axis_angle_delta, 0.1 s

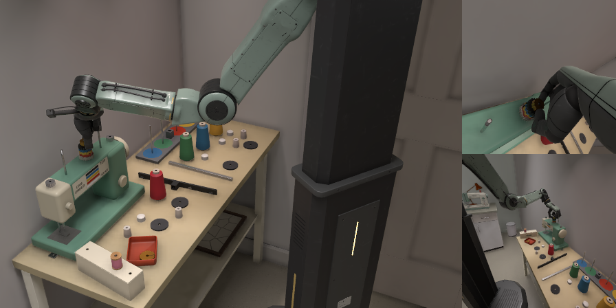R 486 479 270, 1 1 -100, 97 -22 1, 7, tips 18 38 128, 24 73 130, 8 54 76, -14 52 67. Base. Camera -918 764 1102, 74 -41 -54, -48 -88 0

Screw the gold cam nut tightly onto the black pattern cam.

position: 0.0 0.4 0.1; rotation: -0.13 0.03 -0.99 5.3; gripper: 0.0; thumb: 0.8 1.7 -0.8; index: 0.3 -1.6 -0.8; middle: 0.0 0.0 0.0; ring: 0.0 0.0 0.0
base: 0.0 0.0 0.0
